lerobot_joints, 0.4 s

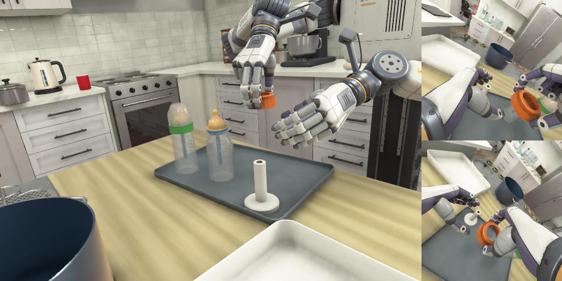R joints 74 26 -68 95 -131 80 -134, 623 -45 203, 1 0 -100, 96 28 1, 57, tips 15 10 125, 24 82 125, 6 82 125, -11 43 56, -22 41 51. L joints 36 29 -49 106 6 -49 116, 639 26 166, 43 -79 -43, -88 -48 0, 84, tips 15 3 124, 21 -96 125, 4 -96 125, -12 -97 122, -28 -98 106. Torso joints 696. Camera 1091 370 337, -57 -75 -33, -77 63 -10
{"right_j1.pos": 73.7, "right_j2.pos": 26.3, "right_j3.pos": -67.7, "right_j4.pos": 95.1, "right_j5.pos": -130.9, "right_j6.pos": 79.6, "right_j7.pos": -133.8, "right_grip.pos": 59, "right_thumb_x.pos": 15.1, "right_thumb_y.pos": 9.7, "right_thumb_z.pos": 124.5, "right_index_x.pos": 23.6, "right_index_y.pos": 81.7, "right_index_z.pos": 125.5, "right_middle_x.pos": 6.3, "right_middle_y.pos": 81.8, "right_middle_z.pos": 125.5, "right_ring_x.pos": -10.5, "right_ring_y.pos": 42.7, "right_ring_z.pos": 56.0, "right_little_x.pos": -22.0, "right_little_y.pos": 41.5, "right_little_z.pos": 50.7, "left_j1.pos": 36.3, "left_j2.pos": 28.6, "left_j3.pos": -48.8, "left_j4.pos": 105.8, "left_j5.pos": 5.6, "left_j6.pos": -48.6, "left_j7.pos": 116.1, "left_grip.pos": 87, "left_thumb_x.pos": 15.1, "left_thumb_y.pos": 2.5, "left_thumb_z.pos": 124.2, "left_index_x.pos": 21.0, "left_index_y.pos": -96.1, "left_index_z.pos": 125.2, "left_middle_x.pos": 4.1, "left_middle_y.pos": -96.4, "left_middle_z.pos": 125.3, "left_ring_x.pos": -12.4, "left_ring_y.pos": -96.8, "left_ring_z.pos": 121.6, "left_little_x.pos": -28.2, "left_little_y.pos": -97.7, "left_little_z.pos": 105.8, "t1.pos": 696.1}

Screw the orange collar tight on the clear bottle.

{"right_j1.pos": 76.1, "right_j2.pos": 30.4, "right_j3.pos": -64.0, "right_j4.pos": 82.3, "right_j5.pos": -119.7, "right_j6.pos": 72.4, "right_j7.pos": -155.9, "right_grip.pos": 44, "right_thumb_x.pos": 16.1, "right_thumb_y.pos": 31.2, "right_thumb_z.pos": 121.6, "right_index_x.pos": 22.7, "right_index_y.pos": 72.0, "right_index_z.pos": 124.5, "right_middle_x.pos": 6.3, "right_middle_y.pos": 71.1, "right_middle_z.pos": 123.4, "right_ring_x.pos": -10.3, "right_ring_y.pos": 42.5, "right_ring_z.pos": 56.1, "right_little_x.pos": -21.2, "right_little_y.pos": 40.7, "right_little_z.pos": 51.1, "left_j1.pos": 30.5, "left_j2.pos": 5.2, "left_j3.pos": -51.9, "left_j4.pos": 93.3, "left_j5.pos": -27.7, "left_j6.pos": -63.0, "left_j7.pos": 130.6, "left_grip.pos": 87, "left_thumb_x.pos": 15.3, "left_thumb_y.pos": 2.3, "left_thumb_z.pos": 124.0, "left_index_x.pos": 20.9, "left_index_y.pos": -96.7, "left_index_z.pos": 125.7, "left_middle_x.pos": 4.1, "left_middle_y.pos": -96.0, "left_middle_z.pos": 125.3, "left_ring_x.pos": -12.4, "left_ring_y.pos": -97.1, "left_ring_z.pos": 121.6, "left_little_x.pos": -28.2, "left_little_y.pos": -97.6, "left_little_z.pos": 105.8, "t1.pos": 695.8}
